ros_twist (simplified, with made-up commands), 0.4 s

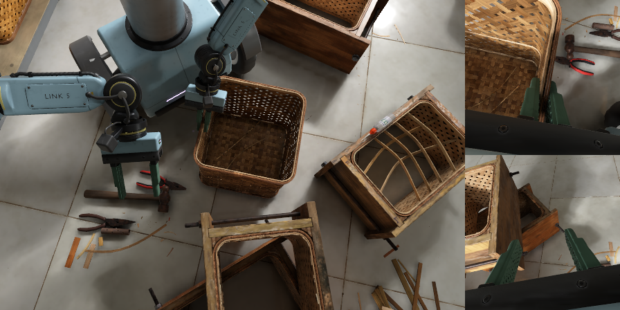R 453 -270 499, 72 -39 -57, -48 -88 0, 61. L 313 -49 266, 41 -43 -80, -70 -71 2, 10. Camera 656 -173 1179, -23 16 -96, 54 84 1

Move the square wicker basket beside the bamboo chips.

right_twist: {linear: {x: 0.000, y: 0.000, z: 0.000}, angular: {x: 0.00, y: 0.00, z: 0.00}}
right_gripper: {position: 0.061}
left_twist: {linear: {x: 0.001, y: -0.002, z: -0.022}, angular: {x: -0.01, y: 0.01, z: 0.00}}
left_gripper: {position: 0.048}
